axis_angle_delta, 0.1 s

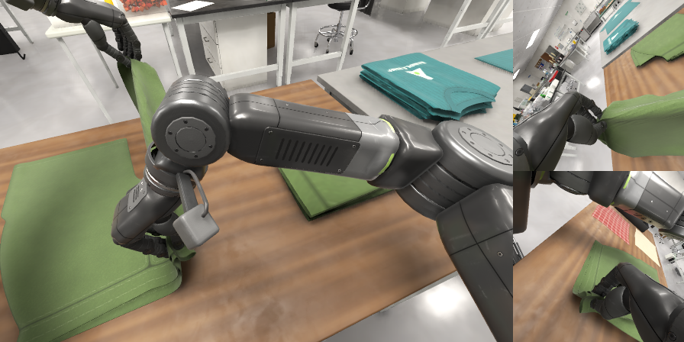R 309 180 92, 2 -6 -100, -42 90 -7, 2, tips 13 34 125, 22 50 126, 4 51 127, -13 48 122, -28 49 110. L 659 380 223, 18 -1 -98, -70 70 -13, 0, tips 21 -45 122, 22 -62 125, 3 -49 126, -12 -49 122, -28 -51 110. Base. Head 9 36. Camera 191 15 420, 66 12 -75, 14 -99 -3

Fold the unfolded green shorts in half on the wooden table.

right position: 0.1 -0.3 0.0; rotation: 0.09 0.90 -0.42 0.1; gripper: 0.0; thumb: 0.7 4.3 -2.4; index: -0.4 -2.4 -1.2; middle: 0.1 -1.4 -0.8; ring: 0.1 -0.1 0.0; little: 0.0 0.0 0.0
left position: 0.1 -0.3 0.1; rotation: 0.24 0.67 0.71 0.1; thumb: 0.0 -3.2 -2.0; index: -0.2 2.0 -0.8; middle: 0.2 1.3 -0.7; ring: 0.0 -0.1 0.0; little: 0.0 -0.1 0.0
base: -1.1 1.7 0.0
head: -0.1 0.0
